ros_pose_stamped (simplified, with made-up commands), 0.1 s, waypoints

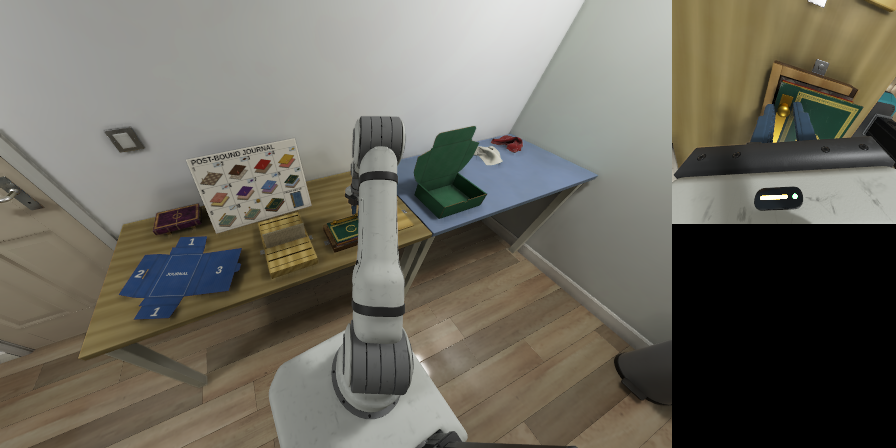R 586 -288 79, 0 0 -100, -95 -30 0, 23. Base. Camera -5 114 758, 61 -31 -72, -45 -89 0
pose: {position: {x: 0.5859, y: -0.2879, z: 0.0789}, orientation: {x: -0.806, y: 0.591, z: 0.001, w: 0.001}}
gripper: {position: 0.0235}
base: {forward: 0.0000, left: 0.0000, turn_left: 0.000}

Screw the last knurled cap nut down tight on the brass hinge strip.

pose: {position: {x: 0.5860, y: -0.2875, z: 0.0789}, orientation: {x: -0.931, y: 0.364, z: 0.002, w: 0.000}}
gripper: {position: 0.0005}
